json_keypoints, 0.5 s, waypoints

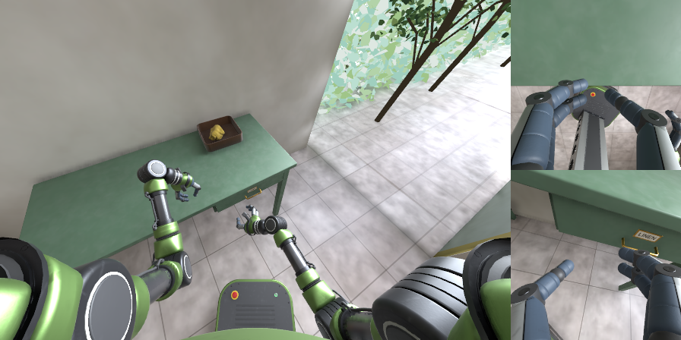R 475 60 791, 70 42 -58, 65 -71 28, 60, tips 0 -39 145, 12 38 147, -12 38 147. L 511 308 921, 0 0 -100, 42 -91 0, 23, tips 0 21 145, 12 -19 147, -12 -19 147. Base. Head 0 52. Camera 108 1 1636, 62 0 -79, 0 -100 0
{"right": {"points": [390.5, 10.4, 859.8, 449.2, 88.4, 779.6, 500.8, 32.1, 802.1], "thumb": [0.0, -38.8, 145.4], "index": [11.5, 38.2, 146.8], "middle": [-11.5, 37.6, 146.8]}, "left": {"points": [511.5, 308.8, 1041.3, 519.9, 289.1, 921.3, 502.2, 327.8, 921.3], "thumb": [0.0, 20.6, 145.5], "index": [11.5, -19.0, 146.8], "middle": [-11.5, -19.4, 146.5]}, "base": [0.0, 0.0, 0.000], "head": [0.001, 0.906]}

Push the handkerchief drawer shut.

{"done": true}
